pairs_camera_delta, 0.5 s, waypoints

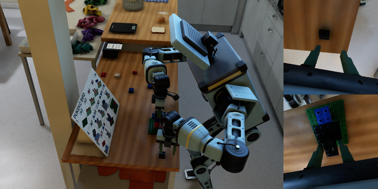R 97 101 1570, -1 78 62, -9 62 -78, 40. L 126 279 1404, -2 78 62, 98 14 -16, 52. Base. Camera 1164, 1 -78 -62

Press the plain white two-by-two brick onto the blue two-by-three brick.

R: position x=-1 y=-15 z=-7 rotation rx=+0.0 ry=+0.1 rz=-0.2 grip=+9 | L: position x=-4 y=-3 z=+6 | base forward=+0 left=+0 turn_left=+0.0
